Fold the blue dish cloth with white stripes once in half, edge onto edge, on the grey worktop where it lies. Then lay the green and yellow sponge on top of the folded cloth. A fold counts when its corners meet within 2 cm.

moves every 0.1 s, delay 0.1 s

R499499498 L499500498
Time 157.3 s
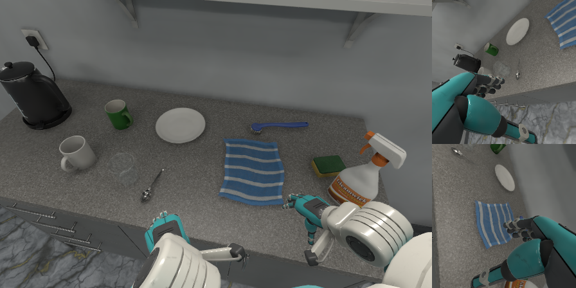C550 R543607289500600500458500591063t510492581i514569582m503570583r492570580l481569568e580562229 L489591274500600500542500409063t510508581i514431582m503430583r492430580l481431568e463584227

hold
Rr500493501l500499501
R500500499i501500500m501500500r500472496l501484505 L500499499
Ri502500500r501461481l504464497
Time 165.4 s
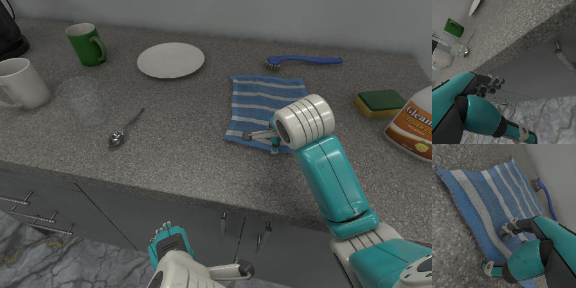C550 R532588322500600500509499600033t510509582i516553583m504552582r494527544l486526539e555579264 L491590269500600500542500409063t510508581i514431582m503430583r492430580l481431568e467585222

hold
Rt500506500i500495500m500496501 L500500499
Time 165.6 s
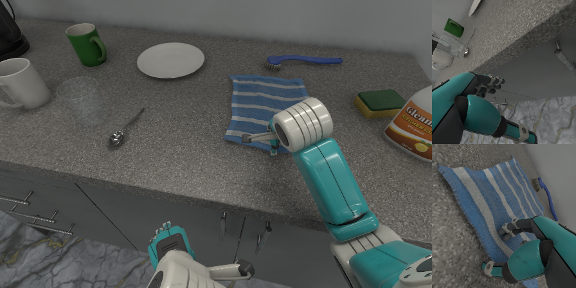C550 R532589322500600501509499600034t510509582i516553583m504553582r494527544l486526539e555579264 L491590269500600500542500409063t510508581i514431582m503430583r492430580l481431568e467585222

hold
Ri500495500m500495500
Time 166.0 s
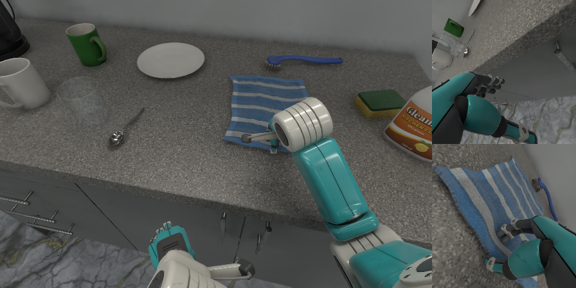C550 R532589322501600501509499600025t510514582i516549583m504549583r494527544l486526539e555579264 L491590269500600500542500409063t510508581i514431582m503430583r492430580l481431568e467585222

Rt500504500i500494500m500495500
Rt500504500i500494500m500495500
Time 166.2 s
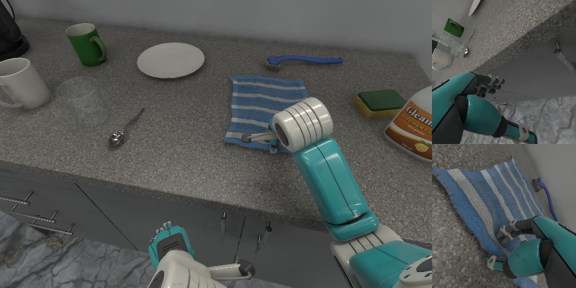C550 R532589322500600501509499600019t510517582i516546583m504546583r494527544l486526539e555579264 L491590269500600500542500409063t510508581i514431582m503430583r492430580l481431568e467585222

Rt500504500i500494500m500495500
Rt500504500i500493500m500495500
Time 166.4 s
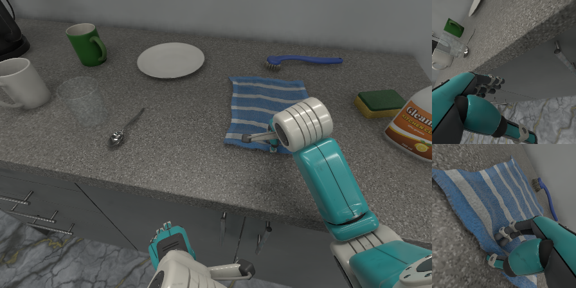C550 R532589322500600501509499600014t510519582i516543583m504543583r494527544l486526539e555579264 L491590269500600500542500409063t510508581i514431582m503430583r492430580l481431568e467585222

Rt500505500i500493499m500495500
Rt500505500i500493499m500495500
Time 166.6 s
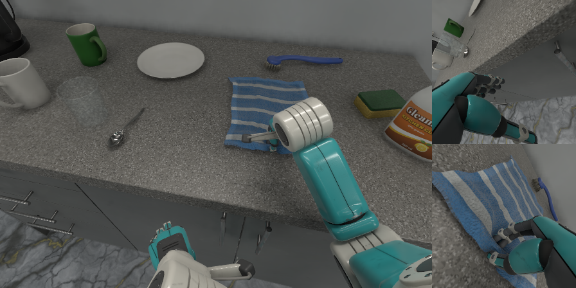C550 R532589322500600501509499600009t510521582i516540584m504540583r494527544l486526539e555579264 L491590269500600500542500409063t510508581i514431582m503430583r492430580l481431568e467585222

Rt500505500i500493499m500495500
Rt500507500m500495500
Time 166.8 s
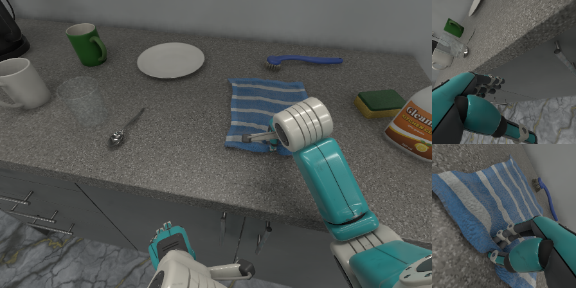C550 R532589322500600501509499600006t510522583i516537583m504538583r494527544l486526539e555579264 L491590269500600500542500409063t510508581i514431582m503430583r492430580l481431568e467585222

Rt500508499m500494500
Rt500504498i499499499m500494499
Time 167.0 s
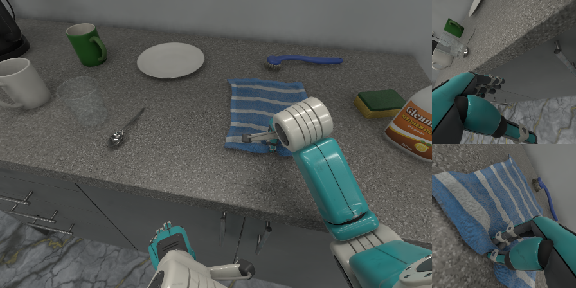C550 R532589322500600501509499600004t510521584i517535583m505536583r494527544l486526539e555579264 L491590269500600500542500409063t510508581i514431582m503430583r492430580l481431568e467585222

Rt500510497i499496498m499497498
Rt501518494i498493497m499494496r500500499l500500499
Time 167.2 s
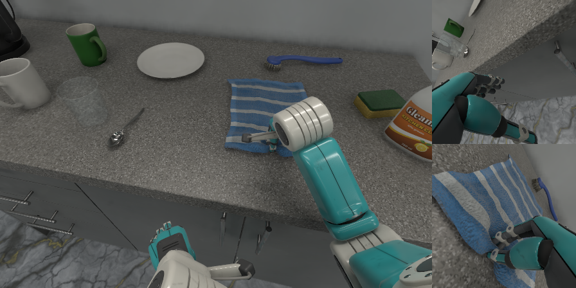C550 R532589322501600501509499600004t510521583i516535583m505535584r494527544l486526539e555579264 L491590269500600500542500409063t510508581i514431582m503430583r492430580l481431568e467585222

Rt502524491i497490496m499492495r500500498l500500498
Rt502525490i496489496m499490495
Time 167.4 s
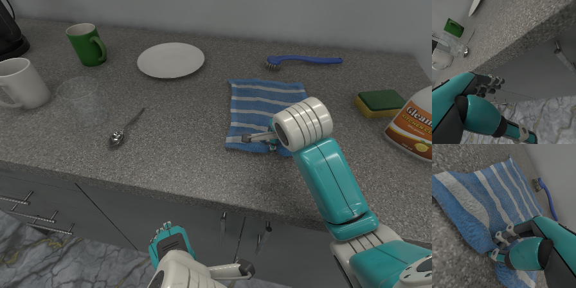C550 R532589322501600501509499600002t510523583i517535583m505535583r494527543l486526539e555579264 L491590269500600500542500409063t510508581i514431582m503430583r492430580l481431568e468585222

Rr500500498
Rr500500498l501500498
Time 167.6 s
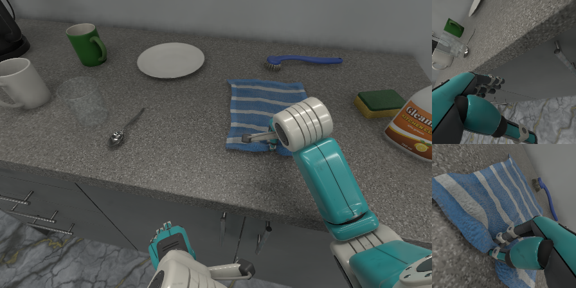C550 R532589322500600501509499600001t510525583i515535583m505536583r494527542l486526538e555579264 L491590269500600500542500409063t510508581i514431582m503430583r492430580l481431568e467585222

Ri501488495
Rr500500498
R500500498l500500498
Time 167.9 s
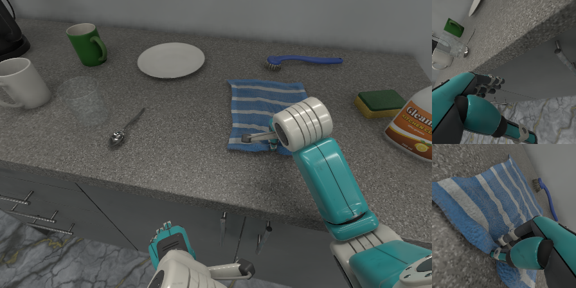C550 R532589322500600501509499600001t507525583i512535583m501535583r494526540l487526536e555579264 L491590269500600500542500409063t510508581i514431582m503430583r492430580l481431568e468585222

R499496492498500500500r500500498
R499491486497500500500
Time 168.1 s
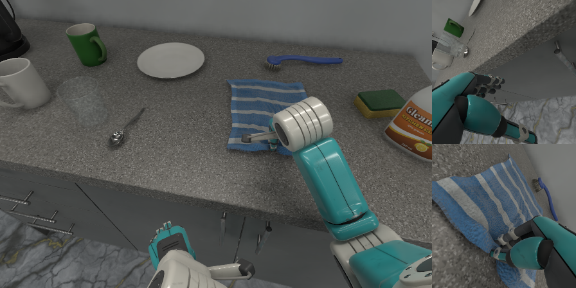C550 R532589322501600500509500600000t508525583i512536583m501535583r494526539l486526535e555579264 L491590269500600500542500409063t510508581i514431582m503430583r492430580l481431568e467585222

R498491482493500501500l500501499
R498494481489500501500r499501499
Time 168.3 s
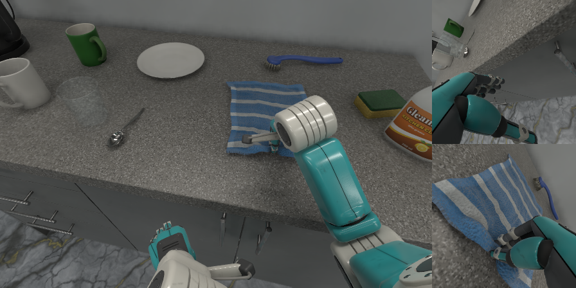C550 R532587319500600497509503600000t508525583i512536583m501535583r494526538l486526534e555579263 L491590269500600500542500409063t510508581i514431582m503430583r492430580l481431568e467585222

R498496484489500501500
R498497488492500501500
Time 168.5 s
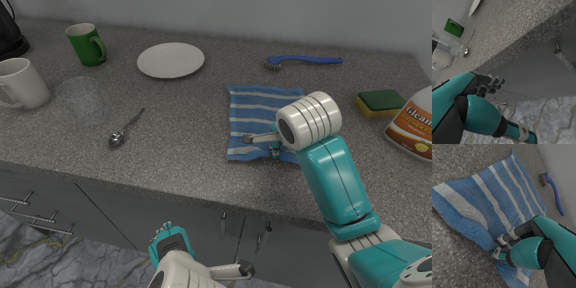C550 R532586315499599488509512599000t508525583i512536583m501534583r493527538l486527534e554579264 L491590269500600500542500409063t510508581i514431582m503430583r492430580l481431568e467585222

R499498492r500501499l500501500
R499499496499500500500
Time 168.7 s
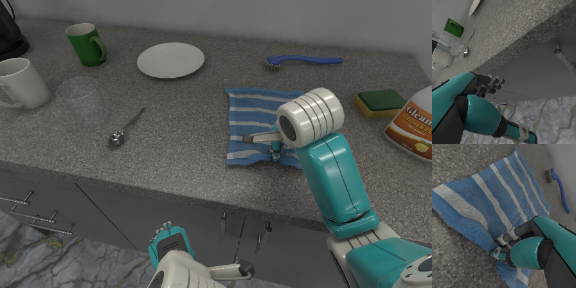C550 R531585313499599484509516598000t508525583i512536583m501534583r493527538l486527534e554579265 L491590269500600500542500409063t510508581i514431582m503430583r492430580l481431568e467585222

hold
hold
R500498501496500501500e501495508
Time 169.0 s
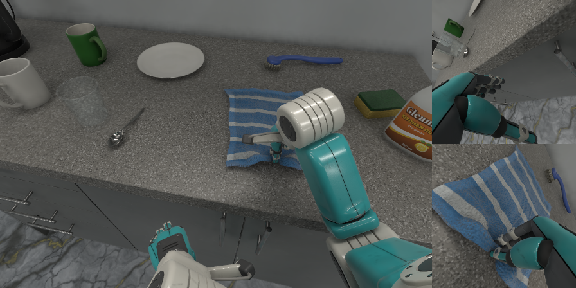C550 R531586312499599483509517598000t508525583i512535583m501534583r493528537l486528534e554579265 L491590269500600500542500409063t510508581i514431582m503430583r492430580l481431568e467585222

R499497503491499501500e514485518
R499496505487498501500e524474526
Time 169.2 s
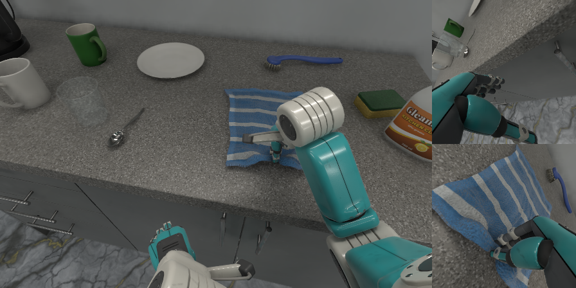C550 R531585313498598481509519598000t508525583i512535583m501534583r493528537l486528534e554578266 L491590269500600500542500409063t510508581i514431582m503430583r492430580l481431568e467585222

R501495506483498501500e521471527
R501495506482498501500e512473525
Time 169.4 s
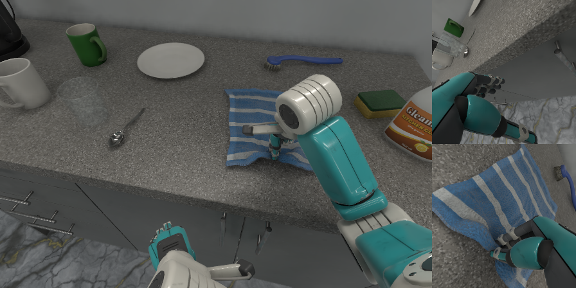C550 R531585314498596472507528596000t508525583i512535583m501534583r493528537l486528534e559573271 L491591269500600500542500409063t510508581i514431582m503430583r492430580l481431568e467585222

R500495506482498501500e505476523
R500496508483499502500e500478522
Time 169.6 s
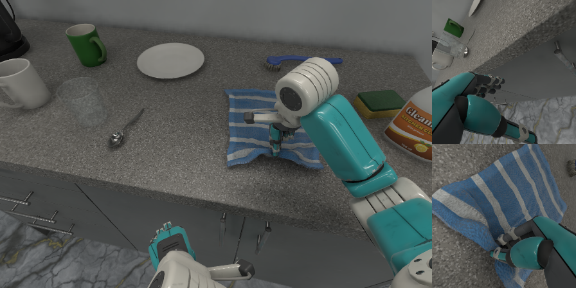C550 R531584315498591459506541591000t508524583i512535583m501534583r493528537l486528534e562568276 L491591269500600500542500409063t510508581i514431582m503430583r492430580l481431568e467585222

R500496510483500502500e496479521
R501496512483500501500e491479520
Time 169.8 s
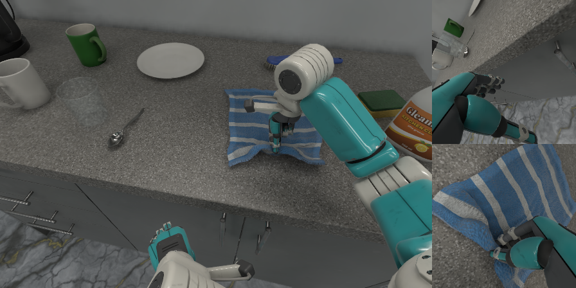C550 R531583316498585447505553585000t508524583i512535583m501534583r493528537l486528534e562563281 L491590269500600500542500409063t510508581i514431582m503430583r492430580l481431568e467585222

R501495514485500501500e487479520
R501492522491500501500e484476521
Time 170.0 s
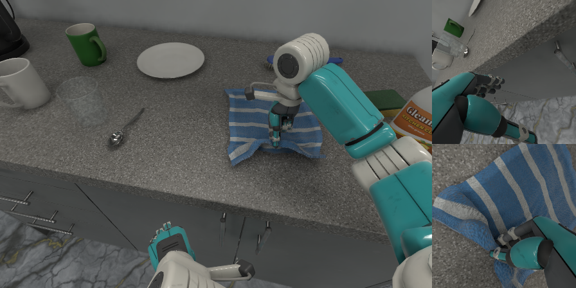C550 R532582319497577437504563577000t508524583i512535583m501534583r493528537l486528534e561558285 L491590269500600500542500409063t510508581i514431582m503430583r492430580l481431568e467585222

R501489530e480472521
R502490533501500500500e475472520
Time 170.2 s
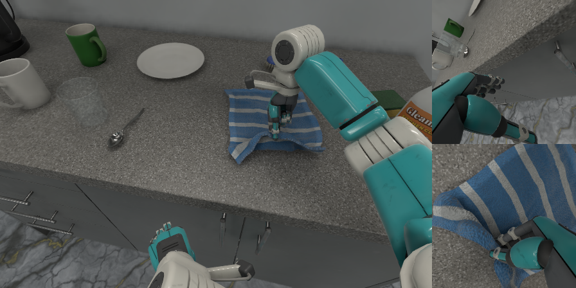C550 R532581324497572431504569572000t508524583i512535583m501534583r493528537l486528534e557553289 L491591269500600500542500409063t510508581i514431582m503430583r492430580l481431568e467585221

R502493532504500499500e471473517
R502495526509500499500
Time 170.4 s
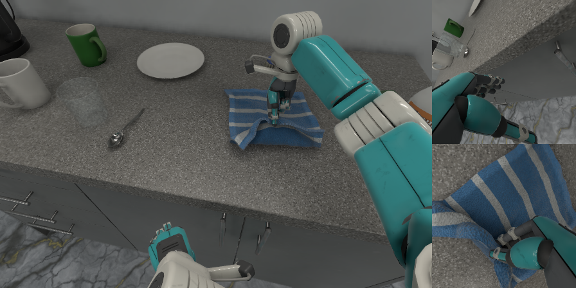C550 R532578331497572431504569572000t508524583i512535583m501534583r493528537l486528534e553548293 L491591269500600500542500409063t510508581i514431582m503430583r492430580l481431568e467585221

R502497520514500499500
R502499519517500499500
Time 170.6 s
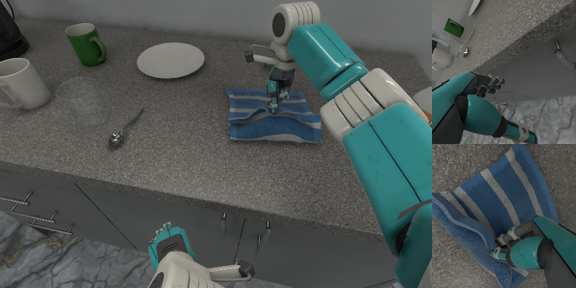C550 R533577338497576435504565576000t508524583i512535583m501534583r493528537l486528534e548543295 L491590269500600500542500409063t510508581i514431582m503430583r492430580l481431568e467585221

R502499521518500499500
R501500522517500499500
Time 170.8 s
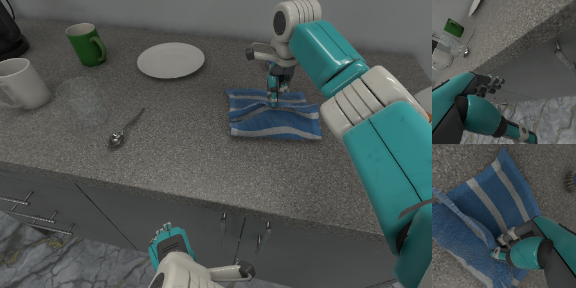C550 R533578341498582442504558581000t508525583i512535583m501534583r493528537l486528534e548543296 L491590269500600500542500409063t510508581i514431582m503430583r492430580l481431568e468585221

R501501521517500499500
R501501520518500499500
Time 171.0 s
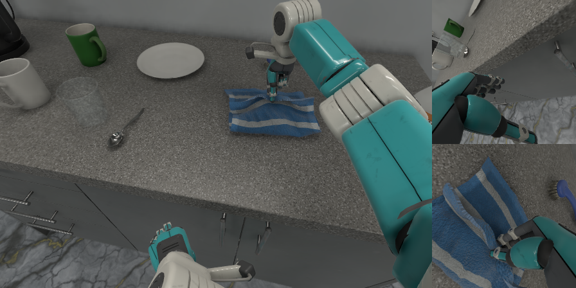C550 R533578347498588453504547588000t508525583i512536583m501534583r493528537l486528534e547542296 L491590269500600500542500409063t510508581i514431582m503430583r492430580l481431568e467585221

R501501519518500499500
R501502516517500499500
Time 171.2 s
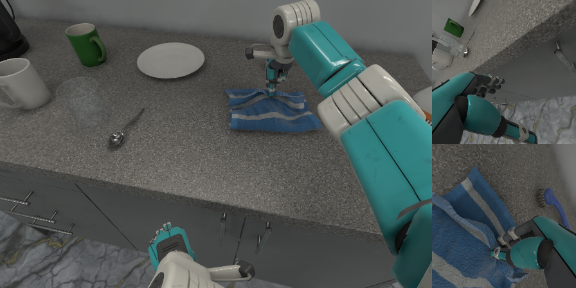C550 R534578353499595468504532595000t508525583i512536583m501534583r493528537l486528534e548543296 L491590269500600500542500409063t510508581i514431582m503430583r492430580l481431568e467585221

R501502514516500499500
R501502513515501499500
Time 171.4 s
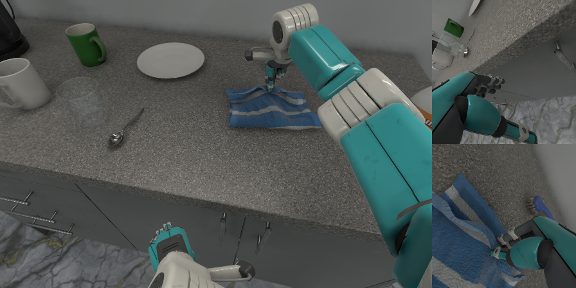C550 R534579358500598480504520598000t508525583i512536584m501534583r493528537l486528534e548544295 L491590269500600500542500409063t510508581i514431582m503430583r492430580l481431568e467585221

R501502512513500499500
R500502510511500500500
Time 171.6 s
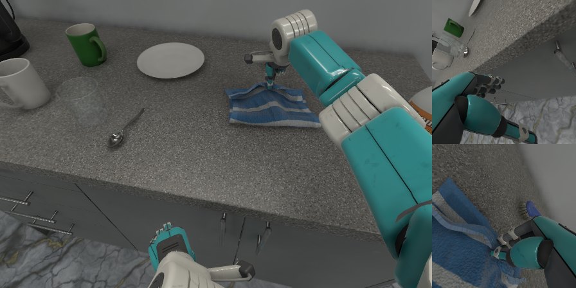C550 R534580362500600491505509599000t508525583i512536584m501535583r493528537l486528534e549545295 L491590269500600500542500409063t510508581i514431582m503430583r492430580l481431568e467585221

R500501507509500500500
R500500503
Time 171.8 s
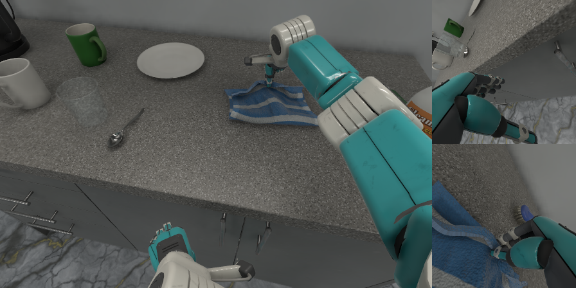C550 R534580365500600499505501600000t508526583i512536584m501535583r493528537l486528534e548546295 L491590269500600500542500409063t510508581i514431582m503430583r492430580l481431568e467585221

R500499499502500499500
hold
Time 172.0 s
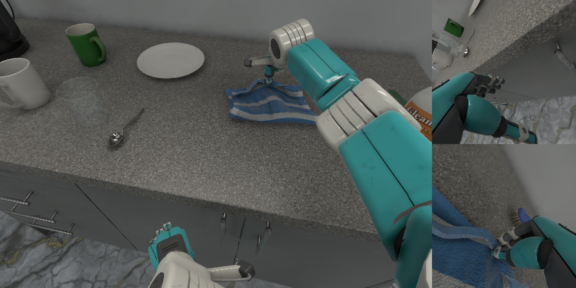C550 R535581366500600503505497600000t508526583i512536584m501535583r493528537l486528534e548546295 L491590269500600500542500409063t510508581i514431582m503430583r492430580l481431568e467585221

hold
hold
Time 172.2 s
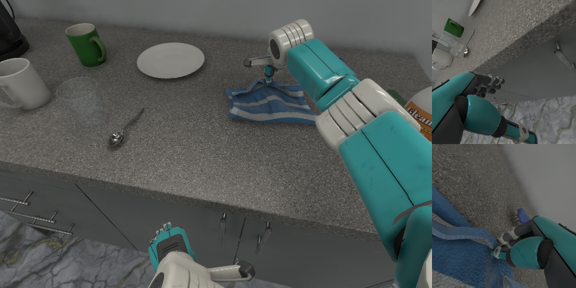C550 R534581366501600504505496600000t508526583i512536584m501535583r493528537l486528534e548546295 L491590269500600500542500409063t510508581i514431582m503430583r492430580l481431568e467585221

hold
hold
R500498497
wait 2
R500499497
hold
R499499497
